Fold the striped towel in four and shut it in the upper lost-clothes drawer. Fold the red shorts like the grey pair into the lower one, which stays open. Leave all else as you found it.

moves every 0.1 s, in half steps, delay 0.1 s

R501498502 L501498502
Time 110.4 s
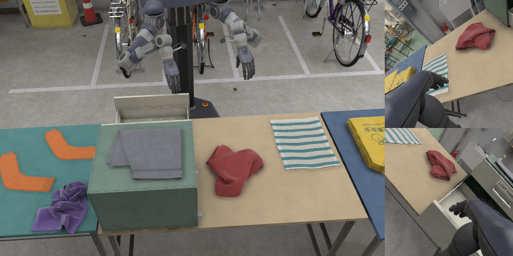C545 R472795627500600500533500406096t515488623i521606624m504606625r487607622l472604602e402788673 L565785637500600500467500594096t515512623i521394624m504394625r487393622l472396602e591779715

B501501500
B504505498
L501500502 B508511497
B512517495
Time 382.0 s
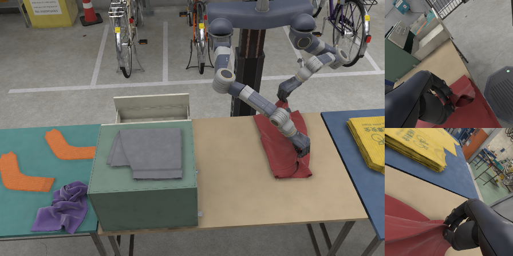C545 R624816517505600499594495466000t515544622i521558626m504556625r487551621l473553609e532744564 L622807606500600499599500513000t516458621i521442625m504442625r487446622l473445610e699779656

R529526507498502501500 L540540510e513454553
R524530506 L536542509500502500500e521442538
R520528505499502498500 L533542507e517448524
R516526506 L527538507e513460515
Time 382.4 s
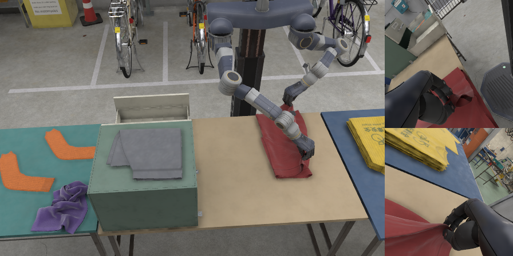C545 R630822518504600498594495465000t515544622i521558626m504556625r487551621l473553609e540748565 L631816607500600499599500513000t516458621i521442625m504442625r487446622l473445610e701770669

R512520505 L518528505e510472507
R507512504 L509518504e507482502
L503508503e504492499
R499500502 L501502502
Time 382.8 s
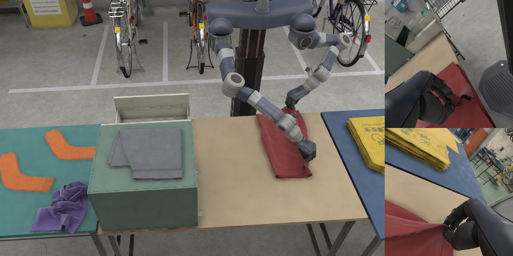C545 R633827518505600498594495465000t515544622i521558626m504556625r487551621l473553609e543752566 L635822608500600499599500513000t516458621i521442625m504442625r487446622l473445610e703764671

hold
hold
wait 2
R497496503 L494498502
hold
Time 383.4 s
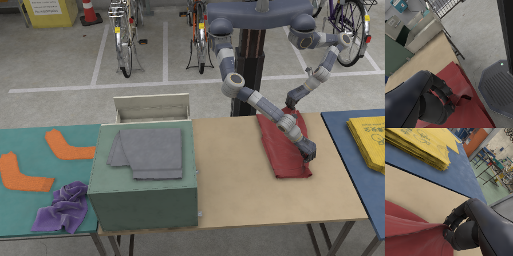C545 R633827518505600498594495465000t515544622i521558626m504556625r487551621l473553609e544752566 L635822608500600499599500513000t516458621i521442625m504442625r487446622l473445610e703763671

hold
hold
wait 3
R499502502 L501504504501500502500e502494501
R501506502500502500500 L505510503500500506500e504486505
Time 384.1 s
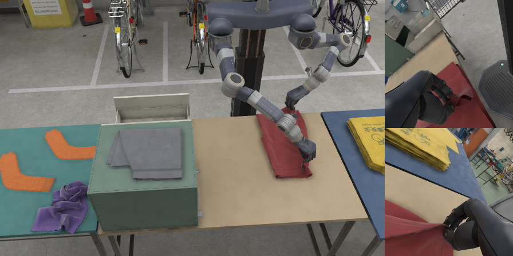C545 R633827518505600498594495465000t515544622i521558626m504556625r487551621l473553609e543752566 L634822608500600499599500512000t516458621i521442625m504442625r487446622l473445610e703763671

R505508503501502502500 L509516504498500509500e502484508
R505512503 L512520505499500511500e501486510
R505516503501502502500 L514524504499500513500e505482509
R505518503501502504500 L516526504498500515500e505480503
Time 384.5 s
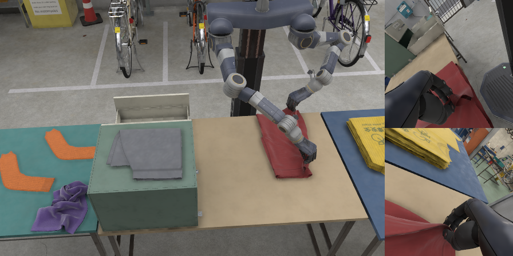C545 R634829518504600499593496464000t515544622i521558626m504556625r487551621l473553609e546753567 L637826608493600499599507512000t516457621i521442625m504442625r487446622l473445610e704760673

R505518503 L518528503498498515500e504484501
R504518501501502502500 L518528503498498515500e502492499
R504518501 L514528504498500515500e501500498
R502518501499502502500 L514528504498500515500e501506496
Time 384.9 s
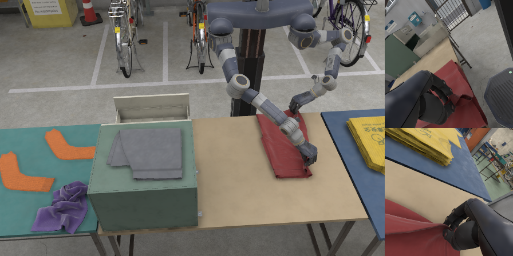C545 R635834518502600500593498463000t515544622i521558626m504556625r487551621l473553609e550755568 L640832608481598498597519513000t516457621i521442625m504442625r487446622l473445610e704757674

R501518502499502502500 L514526504497500513500e499510496
R501514502501502502500 L512522505499500511500e498510494
R501510502 L507518504498500509500e500508492
R499508502 L505512503498502507500e502504493
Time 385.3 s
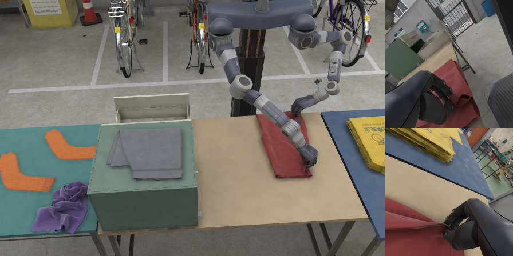C545 R636838518500600500592500462000t515544622i521558626m504556625r487551621l473553609e553758570 L643838609472596497595529513000t516457621i521442625m504442625r487446622l473445610e704758673

R499504502 L502506501e502502493
hold
hold
hold
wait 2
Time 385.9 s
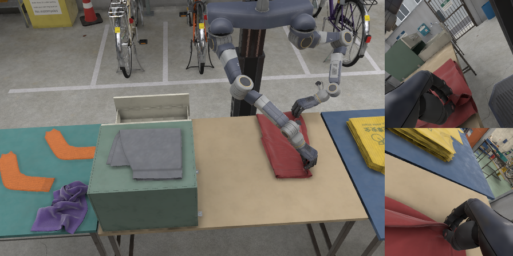C545 R636839518500600500592500462000t515544622i521558626m504556625r487551621l473553609e555759571 L644839609469595496594531512000t516457621i521442625m504442625r487446622l473445610e704759672

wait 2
R501498502i499488495 L501498504t501488496i499511496e503496495
R505498503t501508497i499492497m500498499r500503500l499503500 L505498503t500495498i499507498m500502499r500498500l500497500e506490492
R505498505t500494501i499502499m500505500r500509500l500506500 L507500502t499507502i499498500m500495500r500491500l501494500e506492492
R504498507t500490502i500502500m500504501r500509500 L507500502t499511503i500496500r500491500l500495499
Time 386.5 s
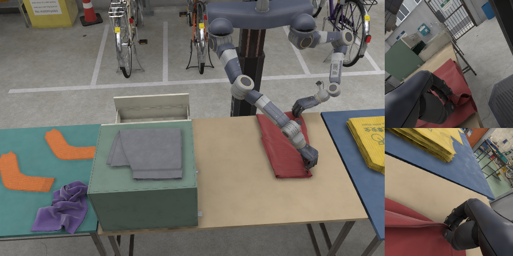C545 R637839518500600500592500462000t515544622i521558626m504556625r487552621l473554609e556759571 L645839609469595496594531512001t516458622i521442625m504442625r487445622l473444610e705758672

R505498509t500480502i500511500m500513501r500514500l500514500 L507498502t499520502i500487500m500488500r500486500l500486500
R503496512t500490501i500505500m500504500r500505500l500507500 L507498502t499511502i500494501m500496501r500495500l500493500
R507496517t500488500i500510500m500509500r500510500l499513500 L507500502t500512500i500490500m500491500r500491500l500490500
R508498521m500505500r500507500l500508500 L509500502t500505500i500495500m500495500l500492500
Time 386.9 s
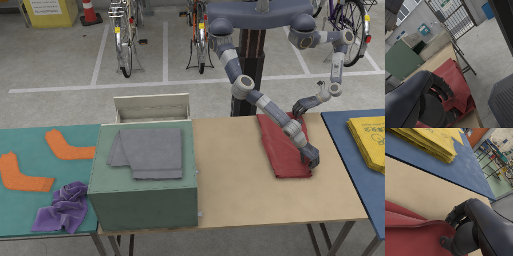C545 R639839520500600500592500462022t515528624i521565625m504566625r487565621l473566609e556759571 L646839609469595496594531512027t515474624i521432626m504433625r487433622l473433609e705757672

R511498526 L512498499
R515498531 L517496495
R516498535e508484498 L521496492
R517498539 L522494490
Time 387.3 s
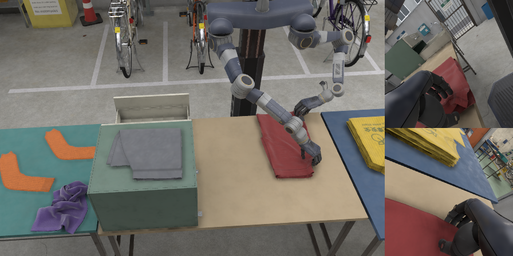C545 R642839525500600500592500462033t515523624i521571625m504571626r487572621l473574610e556757570 L650839608469595496594531512036t515478624i521428625m504428625r487428622l473425610e705757672

R518496541 L522494490
R518496541 L522492490500500500500
R516494537 L516488491
R515492531 L512488492
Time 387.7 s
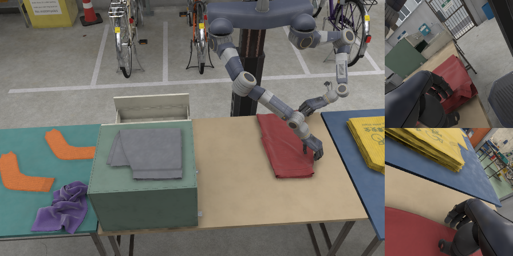C545 R646838534500600500592500462034t515523624i521571625m504571626r487572621l473574610e557753570 L655837606469595496594531512036t515479624i521428625m504428625r487428622l473425610e706757671

R507494519 L507492496
L501496502
hold
hold
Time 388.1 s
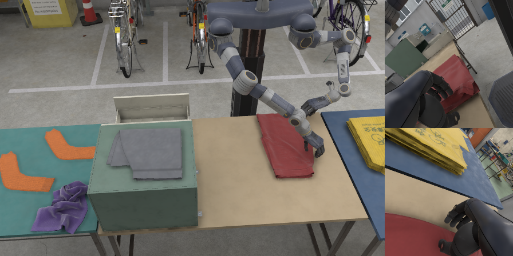C545 R648838537500600500592500462034t515523624i521571625m504571626r487572621l473574610e558751570 L657836605469595496594531512036t515479624i521428625m504428625r487428622l473425610e706756670

R494488500500502500500m500501500 L503490497499498498500r500499500e505488495
R487476499500504500500t500499500i500501500r500501500l500501500 L508478492501496498500t500501500i500499500m500499500r500498500l500499500
R481464499500506500500 L512464484501494496500
R475458501500508500500t500498501i500502500m500502500r500502500l500502500e480448489 L514456477500494494500t500502500i500498500m500498500r500498500l500498500
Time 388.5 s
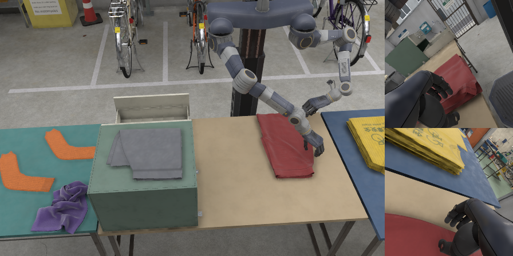C545 R647835536500600500592500460035t515522624i521572625m504572626r487572621l473574610e557749569 L658833603470595496594530514037t515479624i521427625m504427625r487426622l473425610e707753670

R468452498500510500500e480440489 L515450473502494491500
R465448499500510500500t500498500i500502500l500502500e475440490 L516446469502492491500t500502500i500498500m500498500r500498500l500498500e506478490
R463448500500510500500i500501500r500501500e467448493 L513446465502490491500e510460483
R461452501502508499500t500498500i500501500m500501500r500501500l500502500e460462492 L509448464502490491500t500502500i500498500m500498500l500498500e513452473
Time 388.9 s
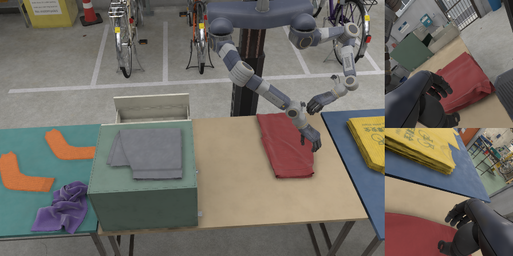C545 R640824535500600499588500453039t515520625i521574625m504573626r487574621l473576610e552736567 L662822596477597496595524520040t515481624i521425625m504425625r487424622l473423610e708747669

R459454501502510499500i500501500r500501500e463462496 L501450458502486493500i500499500e508460477
R458456499500510500500t500498500i500502500m500502500r500502500l500502500e466458499 L498450455500480494500t500502500i500498500m500498500r500498500l500498500e507466481
R455458502501510502500e458468499 L497450453502478493500i500499500e506462478
R454460505501512502500i500502500m500502500r500502500e454472500 L498450449502478493500t500502500i500498500l500498500e507460471
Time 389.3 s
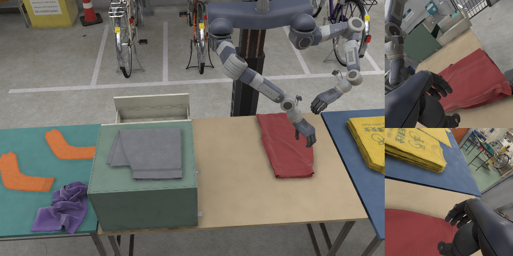C545 R631814535500600500585500447042t515518625i521575626m504575626r487575621l473578610e544726566 L663811587483598495593518532044t515482624i521423625m504423625r487423622l472421610e710737664

R452460505500512500500e457464504 L495452445502476493500i500499500m500499500e504460468
R450462506500512500500t501498500i500502500m500502500r500502500l500502500 L493454446502476493500t500502500i500498500m500498500r500498500l500498500e502458464
R446466509500512500500i500501500e450474506 L494460448502478493500e499456461
R444466509500510500500t500498500i500502500m500502500r500502500l500502500e444482507 L494464450502478493500t500502500e499456459
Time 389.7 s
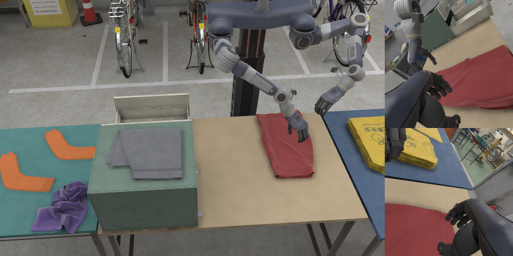C545 R621806536500600500579500439045t515517624i521577626m504577626r487577621l473579610e534717567 L663801574489599495587512548048t515484624i521422625m504421625r487421622l472419610e711728657

R444468509500512500500i500501500e446482509 L491470453503476495500i500499500e495458460
R449470510500512500500t500499500e448492508 L489476460501478496500e497472468
R467482507e464502504 L494486477501486498500e503506487
Le507534504
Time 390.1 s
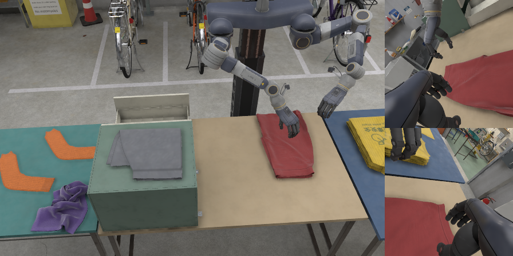C545 R610800538500600500574500432048t515516624i521578626m504578626r487579621l473581610e522713569 L661795564494600496578508562050t514486624i521421625m504421625r487420622l472418610e710719649

Le510552512
R501498502t500499500i500501500m500501500r500501500l500501500 L501500502498500499500t501501500i500499500m500499500r500499500l500499500e508552512
R483492505500504500500 L493494490499492498500e505534495
R457480508500508500500e466486512 L484484471503482497500e502498470
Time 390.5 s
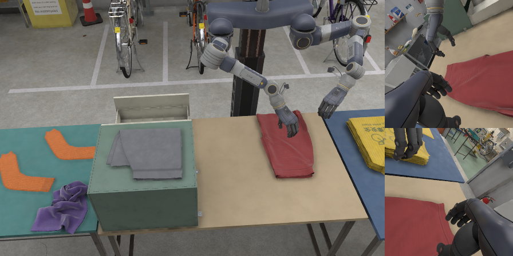C545 R609799538500600500574500432049t515515624i521579626m504579626r487579621l473581610e520714569 L662796564494600496577508563051t515486624i521420625m504420625r487420622l472418610e712728651

R442474508500512500500t500498500i500501500m500501500r500501500l500501500e450488516 L475478461503478497500t500501500m500499500r500499500e497462453
R441476510502514499500i500501500e444502516 L470480460503476495500e492448448
R459482509500510500500t500499500e459510509 L480486474501482498500e492476465
L492494492e504522493
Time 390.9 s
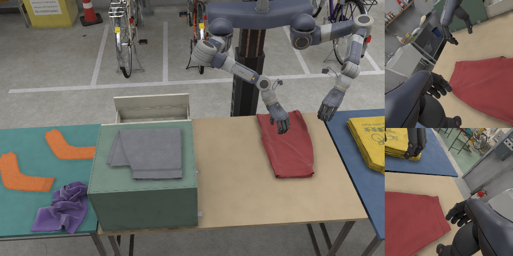C545 R598794539500600500567500426051t515513624i521580625m504580626r487580621l473582610e510711573 L657791555497600497566504575052t515487624i521420625m504419625r487419622l472417610e711722643

R501498504 Le507548502
L503500503e507558504
R494496502500502500500t500499500i500501500m500501500r500501500l500501500 L498498499499498498500t500501500i500499500r500499500l500499500e506554498
R471490506500506500500e475500509 L483492482501488498500e501522473
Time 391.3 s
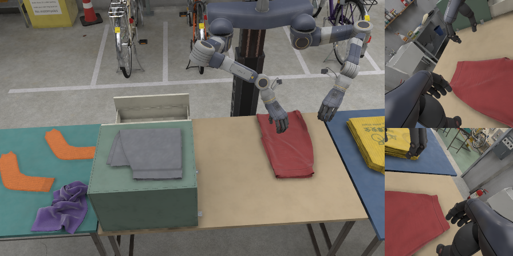C545 R597794540500600500567500425052t515513624i521580625m504580626r487580621l473582610e508712573 L657791555497600497564504576052t515487624i521420625m504419625r487419622l472417610e712730643

R449484510500510500500i500502500r500502500l500502500e451510518 L469490469503480497500m500499500
R443482512500512500500t500499500e450506522 L464488468503480497500
R451484511500512500500e457510518 L468490476501482498500
R475490509e469526507 L484494488
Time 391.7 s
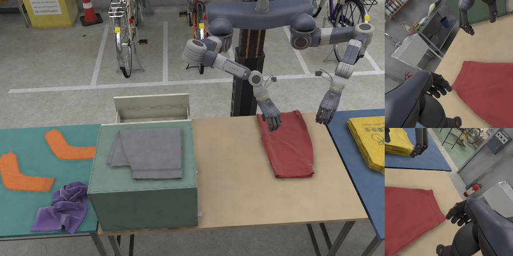C545 R587791541500600500560500420054t515513624i521581625m504581626r487582621l473584610e500712577 L651790549499600499554501584054t515488624i521419625m504419625r487418622l472416610e712729635

Re482538497 L495498497500496500500
R501500502m500501500e488540495
R492496502500502500500e487530499 L496500499500496500500
R481494505500504500500e483510507 L488498493501494498500
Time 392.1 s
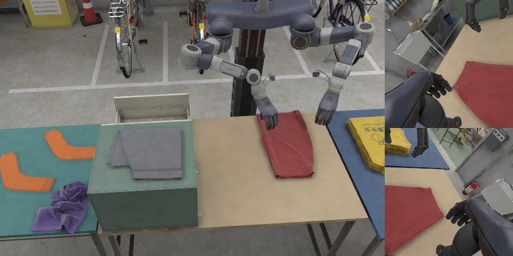C545 R586790542500600500559500419054t515512624i521582625m504581626r487582621l473584610e494719577 L650789547499600499551501586054t515488624i521419625m504418625r487418622l472416610e711726632

R483494505e490498507 L486498494501494498500
R490498503500502500500
hold
hold
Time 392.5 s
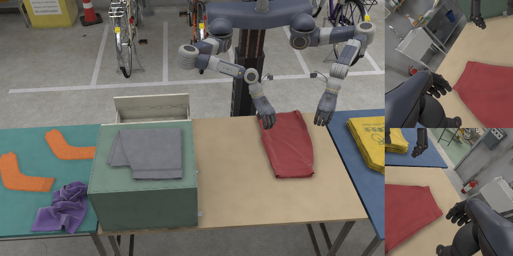C545 R583789542500600500557500418055t515512624i521582625m504582626r487582621l473584610e492720579 L648789546500600500548500588054t515488624i521419625m504418625r487418622l472416610e710724629

L501498502
hold
R498500501 Lt500501500i500499500l500499500
R503506495 L500502500
R509512487t500499500i500501500m500501500r500501500 L503506495
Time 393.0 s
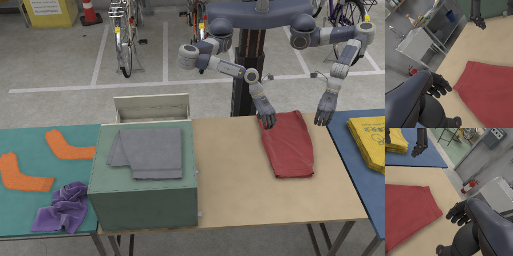C545 R583789542500600500557500418055t515512624i521582625m504582626r487582621l473584610e492720579 L648789546500600500548500588054t515488624i521419625m504418625r487418622l472416610e710724629

R514516477502502499500 L506508492
R518520468502504501500t500498500l500501500 L506510490i500499500m500499500r500499500
R521526465501504502500 L505512488
R521530465500504500500i500501500m500501500r501501500l500502500e535522478 L506514486t500501500r501498500l500499500
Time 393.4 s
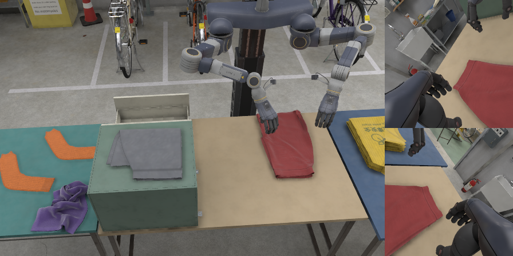C545 R586793537499600502556502417056t515511624i521582625m504582626r487583621l473585610e496724575 L649791544500600500548500588055t515488624i521418625m504418625r487418622l472415610e710726627

R521532465500506500500e536520480 L506512486m500499500
R519532466500506500500t500499500i500502500m500502500r500502500e536520482 L507512488r500499500
R520534467500504500500 L507512488
R521534469500504500500t500498500l500501500 L507512488t500501500i500499500m500499500r500499500
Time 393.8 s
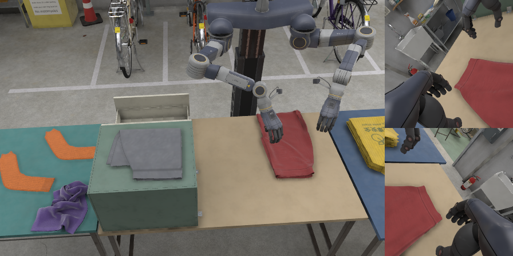C545 R591800529499600502553503415058t515510624i521583625m504583626r488584621l472587610e504728571 L651794541500600500548500588057t515489624i521417625m504417625r488416622l472414610e710729625

R519534470500504500500 L507514488
R519534470500504500500i500501500m500501500r500501500 L506514486t500501500i500499500l501499500
R517536472501504502500 L506512486
R518538474502506501500t500499500m500502500r500501500l500501500 L506512486t500501500i500499500m500499500
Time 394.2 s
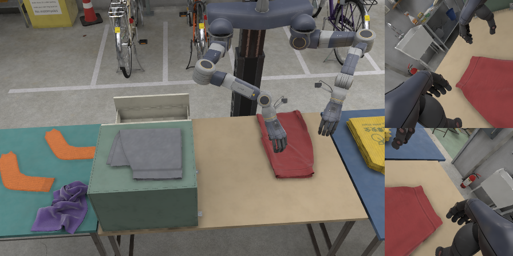C545 R596808521499600503550504414061t515509624i521585625m504584626r487585621l472588610e511734568 L653798537500600500548500588058t515490624i521417625m504416625r488416622l472414610e709732623

R518538474r500501500e535522492 L507512488
R516538475500504500500t500499500i500501500r500501500 L507512488
R516538477500506500500 L507514488
R516540477500506500500 L506514486t500501500i500499500m500499500r500499500l500499500
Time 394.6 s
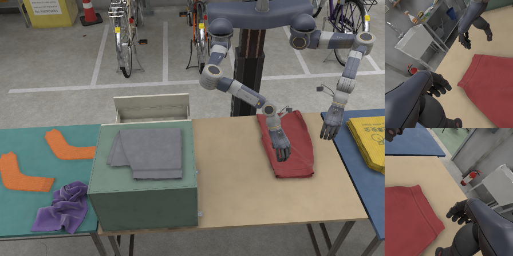C545 R600817515498600505547505412063t515508624i521585625m504586626r487586621l472589609e519740566 L655801534500600500548500588060t515490624i521416625m504416625r488416622l473413610e709734621

R518540474500506500500 L506512486
R518542476502506501500 L506512486t500501500r500498500
R517544479502506501500 L507512488r500499500e496506487
R514546482 L507512488t500501500i500499500m500499500r500499500l500499500
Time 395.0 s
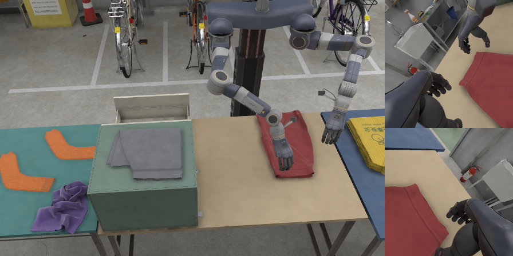C545 R604826510497600507543507410063t515508624i522586625m504586626r487586621l472589609e528747565 L657804530500600500548500588061t515491624i521415625m504415625r488415622l473412610e708738619

R507546490500504500500e538528504 L506512486
R501546498500504500500 L504512486
R500544500500502500500 L503510489
R499540502 L504508491t500501500r500499500
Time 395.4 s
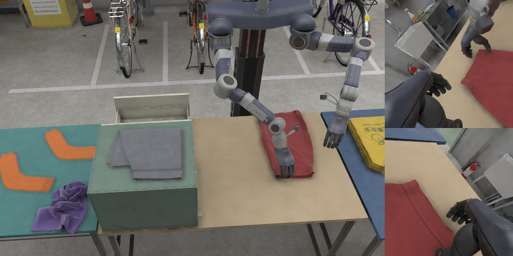C545 R606837506497600508540509409063t515508624i522586625m504586626r487586621l472589609e535754566 L659807527500600500548500588062t515492624i521414625m504414625r488414622l472411609e707739617

R499530502 L504506493
R497520503 L503504495
L498500499500502500500
Ri499501500
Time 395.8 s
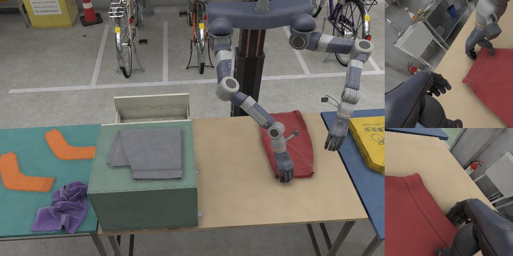C545 R607843506497600507540508409063t515508624i521585625m504585625r487586621l472589609e537758567 L660809525500600500548500588063t515492624i521414625m504414625r488413622l473411609e707741616

R497510503i499501500
Rm501502500 L500500500
Ri499503500
Rm501503500
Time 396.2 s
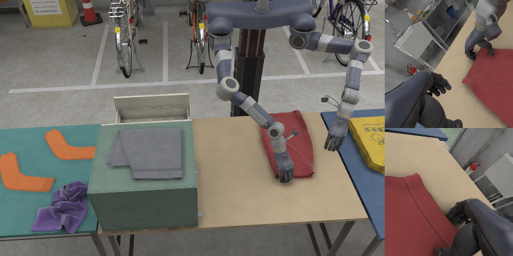C545 R607843506498600507540507409062t515508624i521584625m504584625r487586621l472589609e538758567 L660809525500600500548500587063t515493624i521414625m504414625r488413622l473411609e706742615

Ri500501500m500501501r500497500l500497500
R494508508t501509500i500495500m500498500r500493500l500493500
R492508508t501517499i500491500m500495500
R493506510t502523497i500487499m500493499l500496499
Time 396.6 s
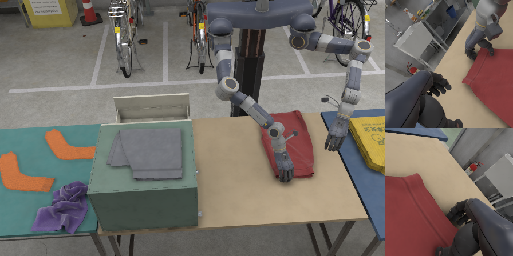C545 R607843506498600506540507409059t515511625i521584625m504586625r487582621l473583610e537758567 L660809525500600500548500588063t515493624i521414625m504414625r488413622l473411609e706742615

R491506513505502503500t501520497i500485499m500492500r500496500l500496500
R491506513t501516496i500485498m500491499r500493500l500493500
R493504510505500503500t500507499i500490499m500492500r500491500l500492500
R494504510t500501500i500495500m500494500r500491500l500492500
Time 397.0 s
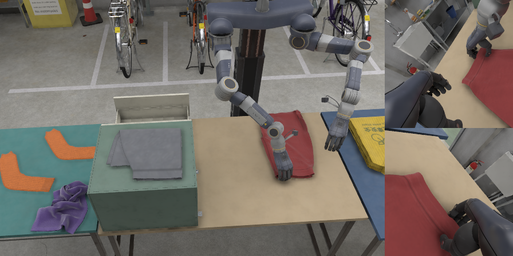C545 R606844507497600508539509409025t516532622i521570624m504575624r487575621l473577609e536758567 L660809525500600500548500588063t515493624i521414625m504414625r488413622l473411609e707742615

R496502509t499497502i500499501
R494502510504500501500t499494502i500501501m500500501r500499500l500499500
R494504510505500503500t499492502i500503501r500502500l500502500
R494504510t499491501i500503501r500504500l500504500
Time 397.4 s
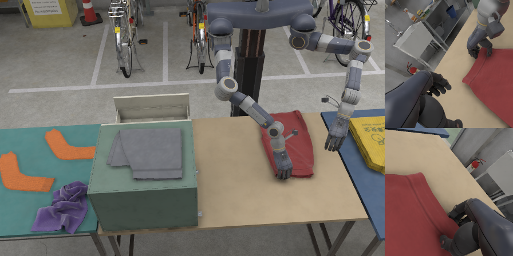C545 R606843508497599510539511409027t516529623i521569625m504572625r487569621l473571609e536758567 L660809525500600500548500588063t515493624i521414625m504414625r488413622l473411609e707742615

R493506510505500503500t499497501i500502501m500501501r501500500l499500500
R493506510t499498501i500500501m500498501r500499500l500499500
R493508512505500503500t500507499i500497500m500499500r500495500l500495500
R493508512507500504500t501515496i500491498m500496498
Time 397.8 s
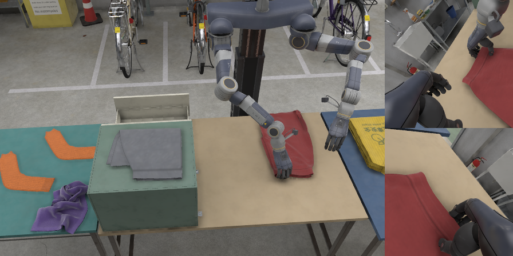C545 R605843509496599511539512409033t515524625i521572626m504572626r488570621l472572609e536758567 L660809525500600500548500588063t515493624i521414625m504414625r488413622l473411609e707742615

R493510512507500504500t502523494i500486497m500494498r500496500l500496500
R495508512507498504500t502518495
R495506512507500504500m500496499r500498500l500498500
R494504510507500504500t500508497i500494499m500496500r500497500l500497500
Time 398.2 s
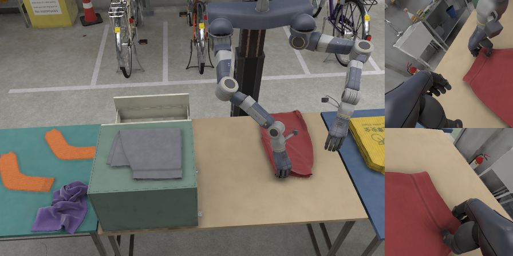C545 R605844510494598516539517410008t517542621i521562624m504566624r487566621l472568609e537758567 L660809525500600500548500588063t515493624i521414625m504414625r488413622l473411609e706742615

R494504510507500502500r500497500l500496500
Ri500494499r500497500
Rt500508497i500493498m500497499r500497500l500497500
Rm500497499
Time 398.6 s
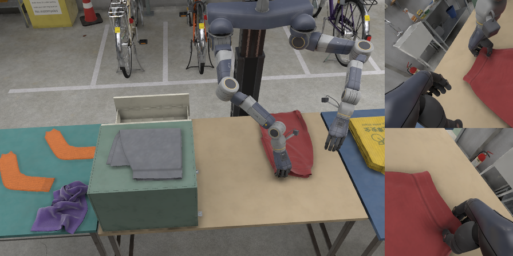C545 R605843511493598519539520410006t517542620i521561624m504564624r487562622l472564609e537758567 L660809525500600500548500588063t515493624i521414625m504414625r488413622l473411609e707742615

Rt500509497m500496499r500498500
Rl500499500
hold
Ri499492498r500499500l500499500
hold
Rt500509496r500499500
Rt501510496m500496499r500499500l500499500
hold
Rr500499500
Ri500492498
Rr500499500
hold
Rt501511496m500496499r500499500l500499500 L493502498
R495504505498498501500i500492497 L488504493499498498500
